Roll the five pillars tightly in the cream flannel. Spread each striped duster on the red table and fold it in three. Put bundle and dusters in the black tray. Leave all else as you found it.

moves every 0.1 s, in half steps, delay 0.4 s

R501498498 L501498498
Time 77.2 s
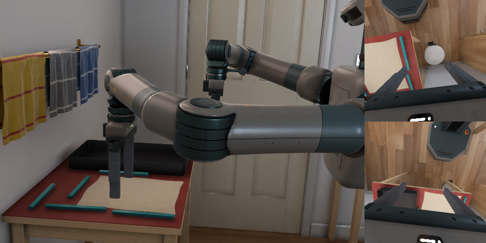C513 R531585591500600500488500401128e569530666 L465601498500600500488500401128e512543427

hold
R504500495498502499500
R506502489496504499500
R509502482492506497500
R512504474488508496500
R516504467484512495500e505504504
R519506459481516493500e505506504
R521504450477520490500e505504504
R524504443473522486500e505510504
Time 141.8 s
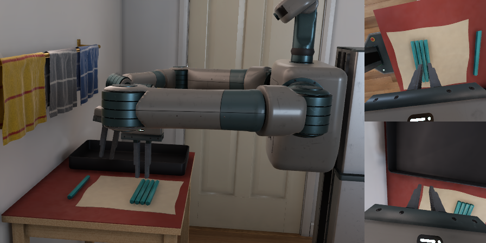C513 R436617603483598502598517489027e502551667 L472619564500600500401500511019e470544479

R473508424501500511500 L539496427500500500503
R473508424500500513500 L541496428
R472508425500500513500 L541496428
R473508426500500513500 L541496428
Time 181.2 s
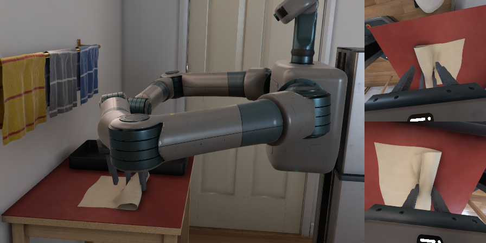C513 R467632568499599486599500489040e496556656 L464618546510594531401507511070e480554443

L504536511
L504540505e499520507
L503540502e499516507
L503534500e501516506
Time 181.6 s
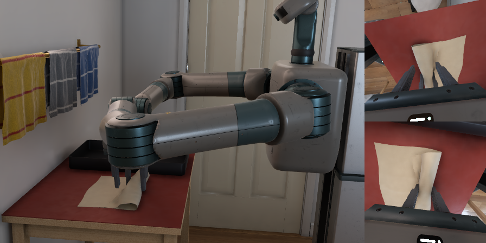C513 R467632568499599486599500489040e496556656 L465623549504596526401501511070e478555448

R503500500 L503526500
hold
hold
hold
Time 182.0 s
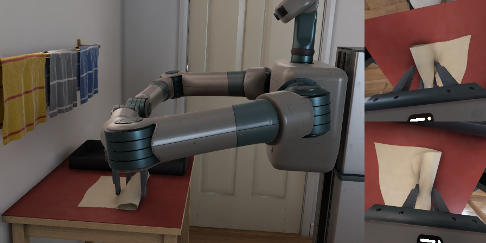C513 R467632568499599486599500489040e496556656 L465629550504597526401501511070e478557449

L502500501499500502495
hold
hold
hold
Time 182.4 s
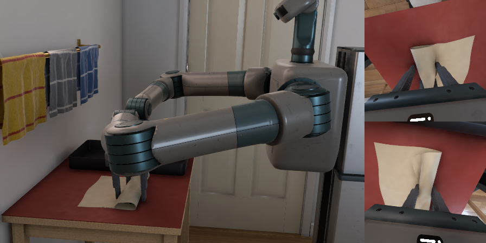C513 R467632568499599486599500489040e496556656 L465632550504596526401501511070e478559449

L501498498500500500495
hold
L500498500500500500495
hold
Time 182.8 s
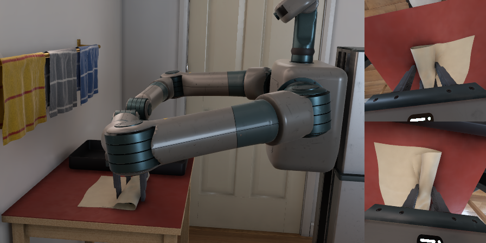C513 R467632568499599486599500489040e496556656 L465632550503597526401500511065e478559450

hold
hold
L503498500500500500495
hold
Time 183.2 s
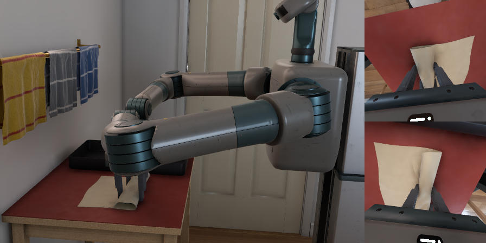C513 R467632567499599486599500489040e496556656 L465632550503597526401500511055e478559449

hold
L500498500
L500498500500500500495
hold
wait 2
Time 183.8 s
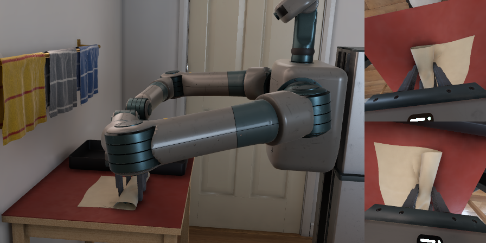C513 R467632567499599486599500489040e496556656 L465632550503597526401500512050e478559449

L502498501500500500496
hold
hold
L503498500
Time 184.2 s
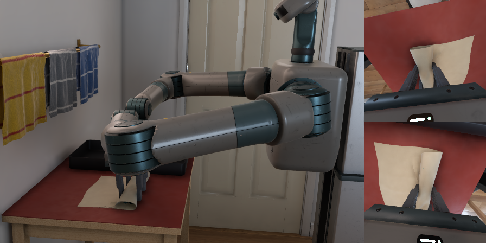C513 R467632568499599486599500489040e496556656 L465632550503597526401500512045e478559450

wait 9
R502498501500500500497 L502498501502500501497
hold
L503498500500500500497
hold
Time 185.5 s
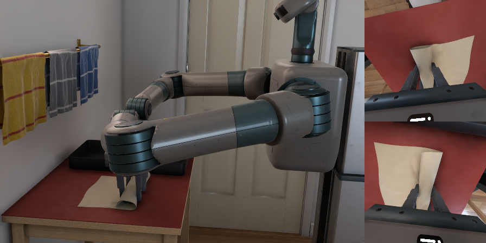C513 R467632568499599486599500489040e496556656 L465632550503597526401500512041e478559450

hold
hold
R501498498500500500497 L502500501500500500497
L502500501500500500496
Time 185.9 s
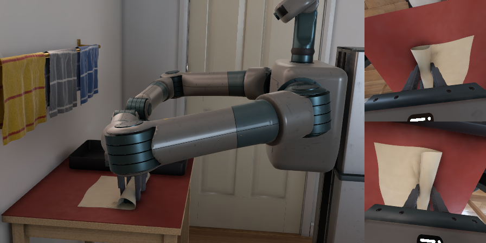C513 R467632568499599486599500489037e496556656 L465632550503596526401500512036e478559449

hold
hold
R502498501499500502497 L503498500500500500497
L503498500500500500496
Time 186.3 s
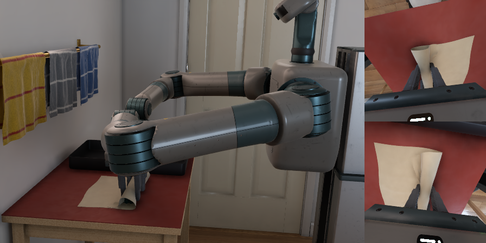C513 R467632568499599486599500489034e496556656 L465632550503597526401500511033e478559449

L503498500500500500490
L500498500500500500490
R503500500501500498497 L500500500
R503500500501500498490 L500502500499500502503
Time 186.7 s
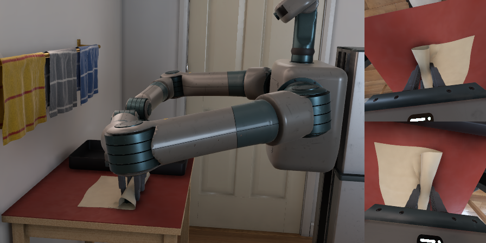C513 R467632567499599486599500489032e496556656 L465632550503597526401500511032e478559449

hold
R500498500500500500504 L500502500500500500497
L502498501502500501490
R503498500
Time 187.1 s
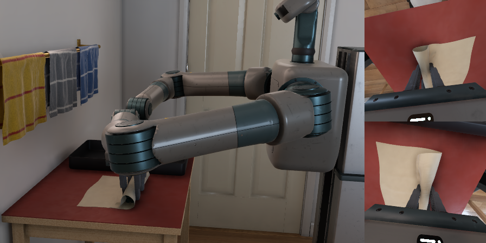C513 R467632568498599486599500489027e496556656 L465632550503597526401501511032e478559449

L504500498500500500503
L503498500500500500500
R500498500
hold
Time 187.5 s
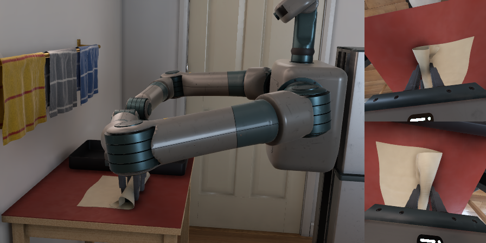C513 R467632568499599486599500489031e496556656 L465632550503597526401500511028e478559449

hold
hold
hold
hold
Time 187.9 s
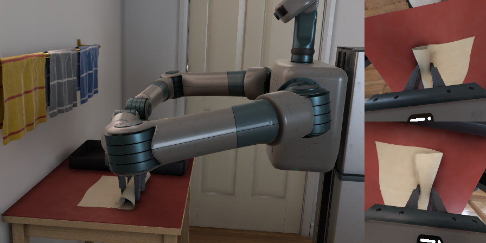C513 R467632568499599486599500489031e496556656 L465632550503597526401500511031e478559449

R506498499500500500507 L502498501500500500511
R508498499 L502498501500500500521
hold
L500496500
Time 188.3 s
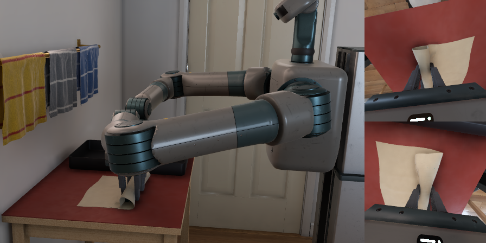C513 R467632567499599486599500489031e496556656 L465632550503597526401500511031e478559449

R504498501 L501486498
L501472496
L502456494
L501444493
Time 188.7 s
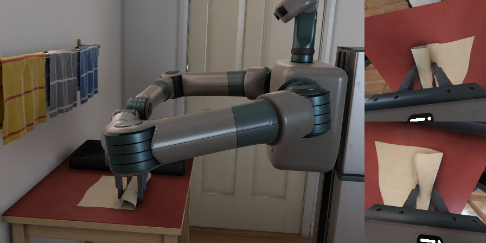C513 R467632567499599486599500489038e496556656 L465632550503597526401500511052e478559449

L499440494
L491444498500500500497
L479456507503500500500
L467472517508500499497
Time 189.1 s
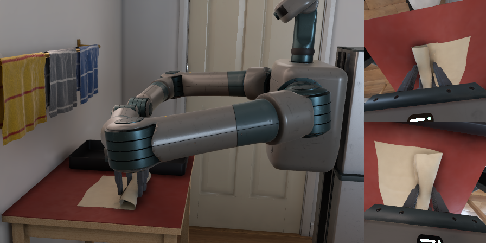C513 R468632567499599486599500489038e496556656 L465626549503596526401500511052e478556448

L456486527514500498500
L447496532517500498497
L445502536517500498500
L443504537516500499497e494520521
